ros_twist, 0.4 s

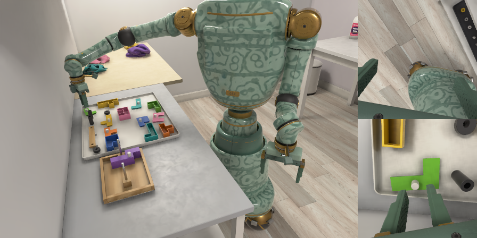R 366 -706 820, 1 1 -100, 43 90 1, 27. L 401 254 710, 0 0 -100, 0 -100 0, 110. Base. Camera 1163 279 1373, -75 -42 -51, -45 89 -7

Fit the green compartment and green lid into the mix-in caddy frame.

right_twist: {linear: {x: -0.002, y: -0.004, z: -0.001}, angular: {x: -0.01, y: 0.01, z: -0.03}}
right_gripper: {position: 0.027}
left_twist: {linear: {x: 0.000, y: 0.000, z: 0.000}, angular: {x: 0.00, y: 0.00, z: 0.00}}
left_gripper: {position: 0.110}
cmd_vel: {linear: {x: 0.000, y: 0.000}, angular: {z: 0.000}}
